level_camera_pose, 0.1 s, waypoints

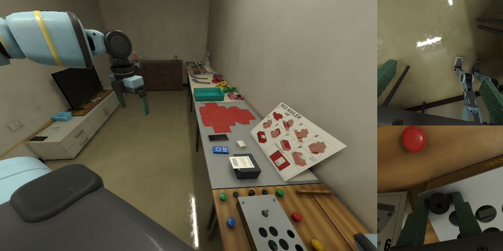R 256 577 13, 0 100 0, 4 0 100, 33. L -211 234 434, 0 100 0, 89 0 -45, 110. Base. Camera 648, 0 59 81, 100 0 0
R564644253500600500504500600033 L447559359500600500589500455110 B500500500

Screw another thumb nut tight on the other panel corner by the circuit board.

R564644253500600499440500580034 L447559358500600500589500455110
